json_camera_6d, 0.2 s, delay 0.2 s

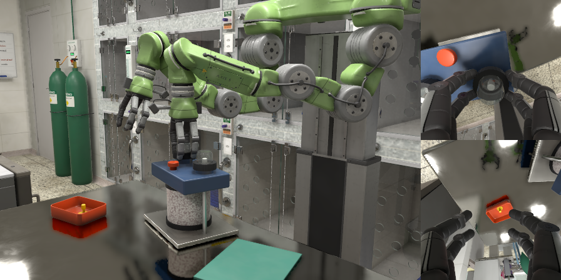R -244 -43 1170, -30 95 1, 48 16 -86, 59, tips 18 -38 147, 18 37 147, -18 38 147, -18 -37 147. L -71 33 1047, 0 98 19, -28 -18 94, 43, tips 19 30 147, 18 -30 147, -18 -28 146, -18 28 146. Base. Camera 1315, 0 -98 -19
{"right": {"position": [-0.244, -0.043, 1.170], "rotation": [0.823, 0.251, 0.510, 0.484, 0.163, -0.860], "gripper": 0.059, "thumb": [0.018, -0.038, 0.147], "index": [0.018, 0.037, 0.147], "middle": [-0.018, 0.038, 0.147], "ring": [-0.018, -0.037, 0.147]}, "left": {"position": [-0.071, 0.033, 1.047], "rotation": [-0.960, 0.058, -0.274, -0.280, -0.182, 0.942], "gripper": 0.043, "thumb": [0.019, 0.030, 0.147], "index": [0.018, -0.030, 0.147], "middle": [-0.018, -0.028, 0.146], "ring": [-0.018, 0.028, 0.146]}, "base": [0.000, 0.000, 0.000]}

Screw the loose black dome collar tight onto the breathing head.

{"right": {"position": [-0.244, -0.043, 1.170], "rotation": [0.823, 0.250, 0.510, 0.484, 0.163, -0.860], "gripper": 0.060, "thumb": [0.018, -0.038, 0.147], "index": [0.018, 0.038, 0.147], "middle": [-0.018, 0.038, 0.147], "ring": [-0.018, -0.038, 0.147]}, "left": {"position": [-0.071, 0.032, 1.045], "rotation": [-0.974, 0.042, -0.223, -0.227, -0.189, 0.956], "gripper": 0.050, "thumb": [0.019, 0.034, 0.147], "index": [0.018, -0.034, 0.147], "middle": [-0.018, -0.032, 0.146], "ring": [-0.018, 0.031, 0.147]}, "base": [0.000, 0.000, 0.000]}
